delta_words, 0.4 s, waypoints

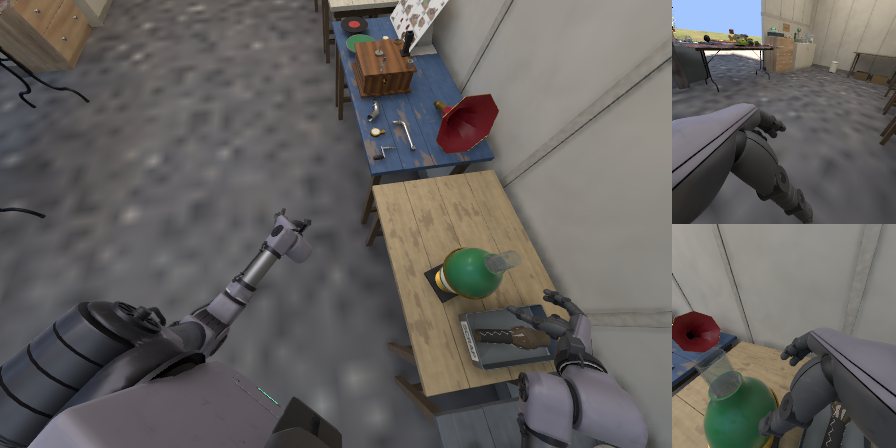R 467 565 34, -18 76 63, 95 -2 30, 84, tips 15 -3 124, 25 96 125, 5 96 125, -11 40 66, -27 38 59. L -163 820 373, 25 77 59, 91 3 -42, 96, tips 15 12 123, 26 -105 124, 5 -106 125, -16 -106 122, -40 -102 103. Base. Camera 1596, 0 92 39, 100 0 0

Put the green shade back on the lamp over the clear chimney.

R right 3 up 4 near 10 tipaway 0t500500500i500500500m500500500r500500500l500500500 L up 1 away 1 tipaway 0 B500500500
